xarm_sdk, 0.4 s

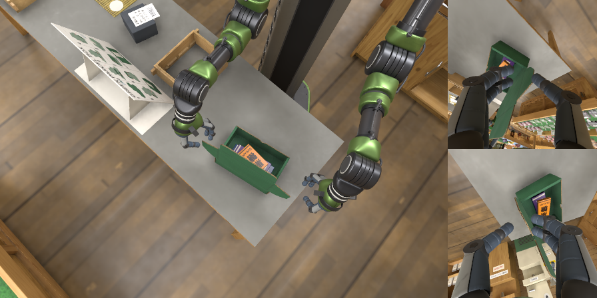R 528 -350 233, 7 36 -93, -70 68 21, 29, tips 0 -24 145, 12 23 146, -12 23 147. L 655 3 233, -20 -23 -95, 98 -4 -20, 29, tips 0 24 145, 12 -22 146, -12 -22 146. Base. Camera 831 -288 1167, -29 1 -96, -12 99 5
right.set_servo_cartesian([527.9, -349.9, 233.0, 167.1, 17.7, -138.4])
right.set_gripper_position(197)
right.move_thumb(0.0, -23.6, 145.3)
right.move_index(11.5, 22.7, 146.4)
right.move_middle(-11.5, 22.7, 146.6)
left.set_servo_cartesian([655.1, 2.6, 233.2, -168.2, 13.6, 90.7])
left.set_gripper_position(198)
left.move_thumb(0.0, 24.1, 145.4)
left.move_index(11.5, -22.1, 146.2)
left.move_middle(-11.5, -22.5, 146.2)
base.move(0.0, 0.0, 0.0)

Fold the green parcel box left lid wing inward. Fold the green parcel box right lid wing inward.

right.set_servo_cartesian([527.8, -350.5, 232.8, 167.1, 17.7, -138.4])
right.set_gripper_position(199)
right.move_thumb(0.0, -23.8, 145.3)
right.move_index(11.5, 22.6, 146.9)
right.move_middle(-11.5, 23.1, 146.7)
left.set_servo_cartesian([674.0, -57.9, 234.3, -167.0, 17.8, 86.3])
left.set_gripper_position(199)
left.move_thumb(0.0, 24.1, 144.7)
left.move_index(11.5, -22.5, 146.3)
left.move_middle(-11.5, -22.9, 146.2)
base.move(0.1, 0.0, 0.0)
